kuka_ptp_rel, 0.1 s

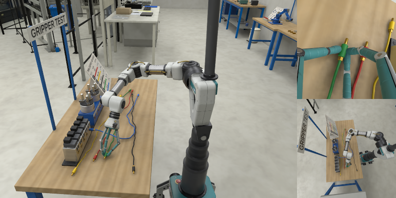R joints 85 34 -97 99 -101 43 -94, 563 93 22, 26 54 -80, 94 -35 7, 4, tips 0 -19 197, 4 1 200, -2 3 199. Torso joints 299. Base. Camera 386 1064 917, -6 -87 -49, -100 6 1

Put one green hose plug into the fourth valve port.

PTP_REL {A1 1.27, A2 0.34, A3 0.70, A4 1.39, A5 -0.89, A6 1.48, A7 3.73}
GRIP(54.2)
SET_thumb({thumb_x 0.0, thumb_y -5.0, thumb_z 3.4})
SET_index({index_x 5.5, index_y 2.6, index_z 6.0})
SET_middle({middle_x -5.0, middle_y 3.0, middle_z 6.0})
